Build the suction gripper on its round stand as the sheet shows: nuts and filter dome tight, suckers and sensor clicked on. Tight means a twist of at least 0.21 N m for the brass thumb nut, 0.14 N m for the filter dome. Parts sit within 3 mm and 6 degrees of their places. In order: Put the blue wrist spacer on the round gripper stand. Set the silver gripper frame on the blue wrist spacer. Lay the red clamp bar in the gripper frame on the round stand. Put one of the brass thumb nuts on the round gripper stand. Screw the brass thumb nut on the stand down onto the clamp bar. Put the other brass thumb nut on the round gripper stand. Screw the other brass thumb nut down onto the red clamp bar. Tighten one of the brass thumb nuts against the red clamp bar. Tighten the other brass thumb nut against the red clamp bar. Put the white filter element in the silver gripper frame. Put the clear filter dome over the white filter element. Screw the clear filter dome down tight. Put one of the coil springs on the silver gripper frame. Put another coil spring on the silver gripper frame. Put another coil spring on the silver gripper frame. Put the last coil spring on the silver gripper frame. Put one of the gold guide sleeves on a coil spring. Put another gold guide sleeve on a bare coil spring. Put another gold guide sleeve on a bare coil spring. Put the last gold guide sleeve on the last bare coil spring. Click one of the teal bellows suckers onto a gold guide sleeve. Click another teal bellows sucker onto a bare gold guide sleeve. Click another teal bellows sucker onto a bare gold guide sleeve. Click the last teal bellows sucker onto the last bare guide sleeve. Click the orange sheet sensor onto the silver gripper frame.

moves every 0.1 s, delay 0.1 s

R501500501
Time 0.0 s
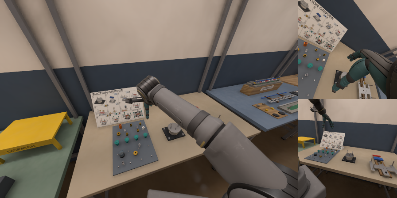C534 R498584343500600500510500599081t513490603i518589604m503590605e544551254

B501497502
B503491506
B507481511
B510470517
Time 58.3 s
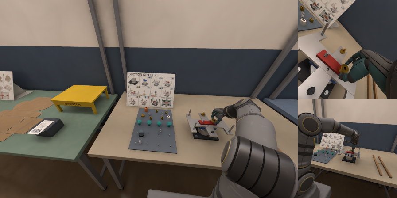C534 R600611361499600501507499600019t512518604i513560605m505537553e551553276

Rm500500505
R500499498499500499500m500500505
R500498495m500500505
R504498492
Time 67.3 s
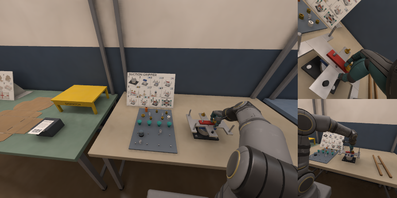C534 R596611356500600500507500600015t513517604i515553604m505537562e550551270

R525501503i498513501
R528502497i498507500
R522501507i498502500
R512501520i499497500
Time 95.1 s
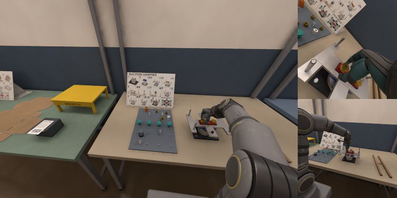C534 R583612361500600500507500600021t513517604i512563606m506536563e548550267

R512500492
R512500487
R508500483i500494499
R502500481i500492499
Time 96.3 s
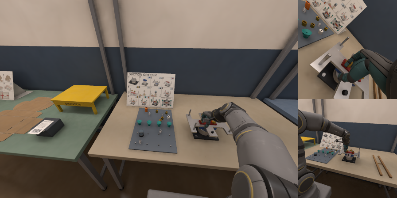C534 R581611354500600500507500600016t513517604i514554604m506536563e546550260

R507501517i499509501
R514501514i498511502
R521501507i498511502
R527501498i498508501
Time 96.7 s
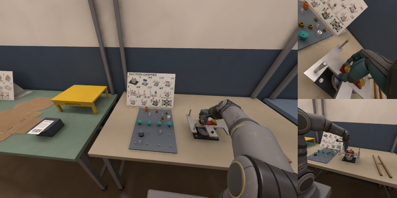C534 R580612359500600500507500600018t513517604i514559605m506536563e547550265

R525501500i498503500
R518500515i499500500
R505500523i500497500
R491500519i501496499
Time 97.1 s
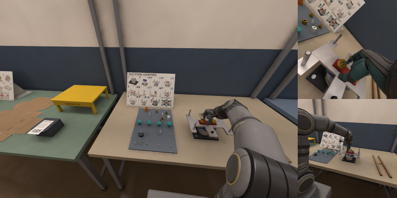C534 R587612360500600500507500600022t513517604i512567606m506536563e549551269

R479500510i501496499
R472500506
R473500499500500500500i500499500
R479500485t505505500
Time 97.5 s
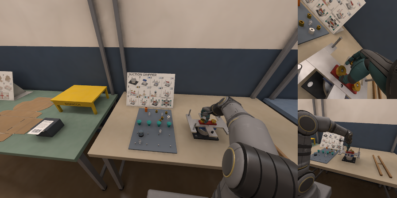C534 R584612365500600500507500600025t508512604i513563605m506536563e549551271

R494500478t505508500
R510500482t501503500
R521500490t500501500
R528500494t499499500
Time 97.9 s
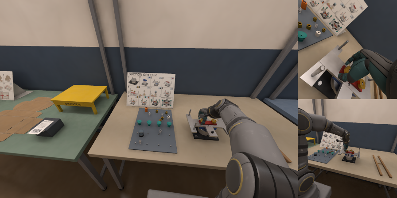C534 R580612360500600500507500600019t514517604i513562605m506536563e547550265

R528500501
R521501515i499495500
R507500523
R491501520i500498500
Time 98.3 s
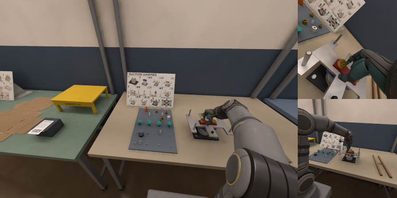C534 R587612359500600500507500600021t513517604i513564605m506536563e549551268

R479500511i501500500
R473500507i500501500
R473500499
R479500485t506505500
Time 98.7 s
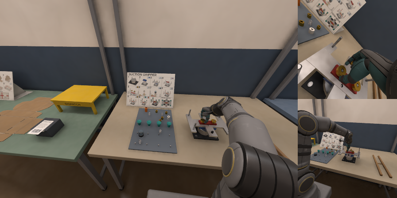C534 R585612365500600500507500600023t509513604i513561605m506536563e549551271

R493500478t506508500
R509500481t502504500
R521500490t499501500
R528500494
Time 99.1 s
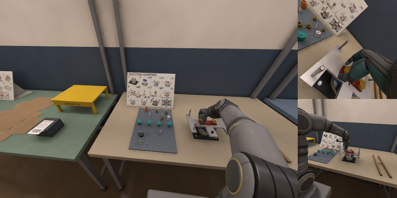C534 R580612360500600500507500600020t514517604i512562605m506536563e547550265

R527500502t499499500i500498500
R522500515i500495499
R506500523i500494499
R491501519i500498500
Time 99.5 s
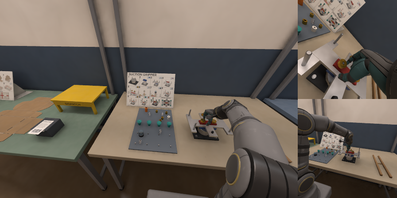C534 R587612360500600500507500600020t513517604i513563605m506536563e549551269

R479500511i500501500
R473500507i500501500
R473500500
R478500485t507505500
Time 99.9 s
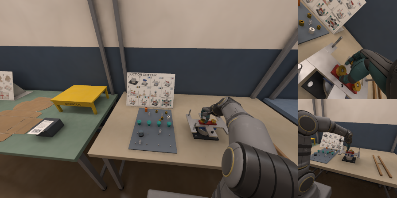C534 R584612365500600500507500600024t507513604i513562605m506536563e548551271

R492499478t507508500
R509500481t502503500
R522500490
R528501494t499499500
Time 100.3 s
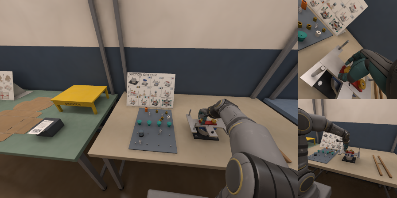C534 R579612361500600500507500600020t514517604i513562605m506536563e547550265

R528500502
R521500515
R507500523i500495500
R491501519i500498500
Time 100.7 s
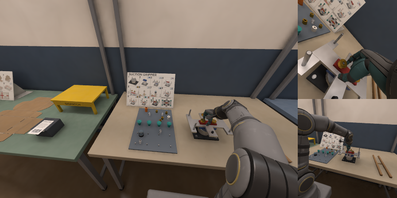C534 R587612360500600500507500600021t513516604i513563605m506536563e549551269

R479500511i500500501
R473499507i500501500
R476500505500496500500t503503500
R487501501500490500500
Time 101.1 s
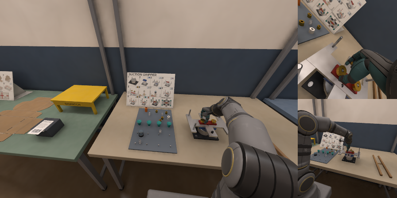C534 R584612365500600500507500600025t508512604i513562606m506536563e548551271

R500501495500484500500t506509500
R511501490500480500500t503508499
R512500490501481500500
hold
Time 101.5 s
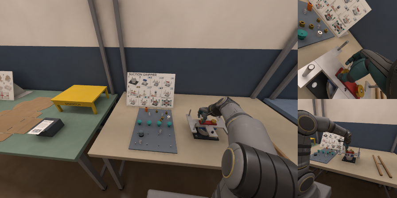C534 R581613364500600499497501600022t515515605i513562605m506536563e549551271

R505500497t498503500
Rt497502500
Rt497501500
Rt497500500
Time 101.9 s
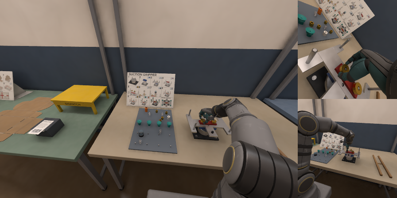C534 R583613362500600500483500599018t515519604i513562605m506536563e550552272

hold
Rt499497500i500501500
Rt500491501i500508501
Rt500482501i500517501
Rt500476500i500523499
Rt500478498i500519498
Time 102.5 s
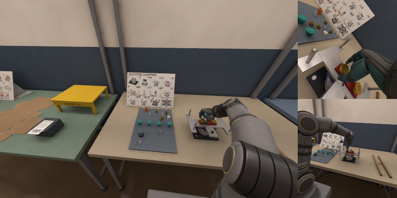C534 R584613362500600500483500599024t513514605i513566606m506536563e550552272

hold
hold
hold
hold
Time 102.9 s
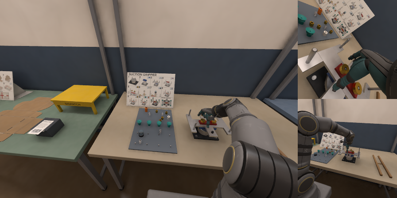C534 R584613362500600500483500599059t512490603i512587604m506536563e550552272

Rt500505501i500495501
Rt500509500i500489495
Rt500512495i500488492
Rt500513489i500491489
Rt500512487i501492488
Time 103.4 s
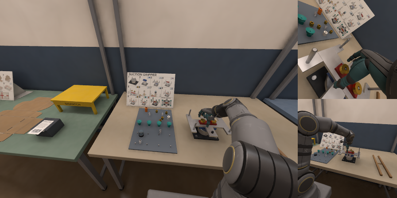C534 R584613362500600500483500599049t513496604i512578605m506536563e550552272

Rt500510490i501490493
Rt500503499i500499500
Rt500509499i501491497m500500498
Rt500502499i500497499m499500500
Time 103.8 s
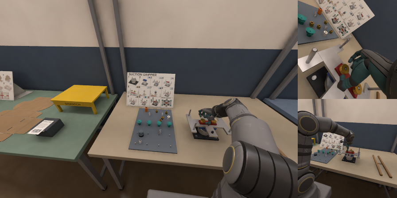C534 R584613362500600500483500599028t513511592i513566592m506536563e550552272

Ri500499498
Rt501500498i500501500
Rt501504499i501495499m500501500
R500501500t501511497i502487496m501500498
